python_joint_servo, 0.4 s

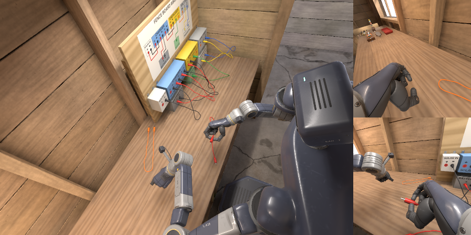R joints 97 35 -111 140 39 -59 49, 358 -59 200, 8 68 -73, 99 3 14, 1, tips 18 34 106, 19 56 108, 6 45 63, -10 43 56, -22 42 51. L joints 36 74 -100 97 31 -95 146, 554 197 114, 42 -13 -90, -30 -95 0, 10, tips 18 -29 106, 17 -65 108, 7 -43 74, -10 -40 66, -21 -39 59. Torso joints 635. Base. Camera 201 355 1047, 37 -46 -81, -89 -43 -16
right.servo_j([1.695, 0.611, -1.939, 2.439, 0.688, -1.031, 0.858])
right.gripper.move(0.001)
right.move_thumb(0.018, 0.034, 0.106)
right.move_index(0.019, 0.056, 0.108)
right.move_middle(0.006, 0.045, 0.063)
right.move_ring(-0.010, 0.043, 0.056)
right.move_little(-0.022, 0.042, 0.051)
left.servo_j([0.628, 1.298, -1.741, 1.695, 0.538, -1.665, 2.542])
left.gripper.move(0.010)
left.move_thumb(0.018, -0.029, 0.106)
left.move_index(0.017, -0.065, 0.108)
left.move_middle(0.007, -0.043, 0.074)
left.move_ring(-0.010, -0.040, 0.066)
left.move_little(-0.021, -0.039, 0.059)
torso.move(0.635)
base.move(0.000, 0.000, 0.000)

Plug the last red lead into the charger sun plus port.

right.servo_j([1.593, 0.453, -1.839, 2.408, 0.197, -1.170, 1.186])
right.gripper.move(0.000)
right.move_thumb(0.019, 0.041, 0.103)
right.move_index(0.020, 0.050, 0.104)
right.move_ring(-0.011, 0.043, 0.056)
left.move_middle(0.007, -0.044, 0.075)
left.move_ring(-0.010, -0.040, 0.065)
